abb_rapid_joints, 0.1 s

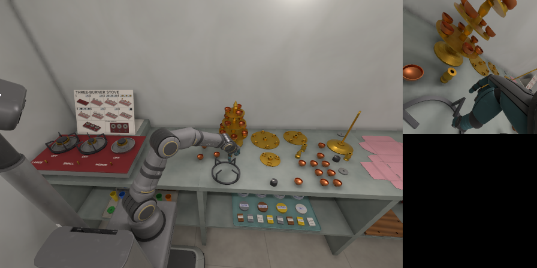R joints 41 29 -10 93 23 22 -24, 437 -388 940, 0 0 -100, 75 -67 0, 40, tips 13 3 104, 13 75 105, 6 36 63. Torso joints 533. Base. Camera -296 -294 1678, 78 9 -61, 8 -100 -4
MoveAbsJ [40.6,29.4,-9.9,93.3,22.8,22.4,-24.3], vmax, fine, tool0;
g_MoveTo 39.5;
Set_thumb [13.0,3.5,104.1];
Set_index [12.6,74.9,105.2];
Set_middle [5.6,36.4,62.6];
Set_torso [533.3];
Set_base [0.0,0.0,0.0];

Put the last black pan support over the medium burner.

MoveAbsJ [42.0,30.4,-8.1,95.0,24.1,19.1,-26.1], vmax, fine, tool0;
g_MoveTo 39.9;
Set_thumb [13.0,3.2,104.1];
Set_index [12.7,75.1,105.2];
Set_middle [5.6,36.4,62.7];
